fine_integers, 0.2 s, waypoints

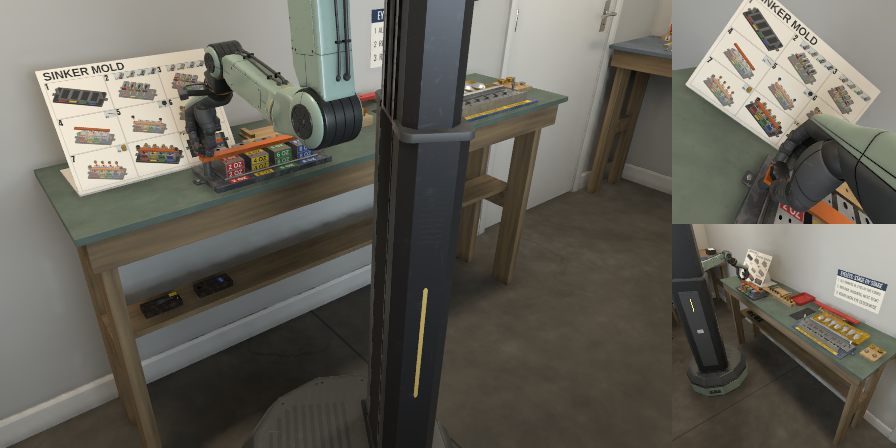R 312 -345 950, 1 -2 -100, 49 -87 3, 25, tips 19 34 148, 31 79 150, 8 78 149, -13 49 79. Base. Camera 126 900 1420, -9 -87 -49, -99 11 -1
31154,-34504,94963,30133,7966,66,2542,1945,3386,14817,3098,7881,14963,827,7794,14898,-1327,4864,7946,0,0,0

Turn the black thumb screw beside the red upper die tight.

31168,-34502,95005,30127,7964,73,705,2345,6586,13617,2798,6181,14463,727,6294,14298,-1327,4863,7578,-14,0,-5
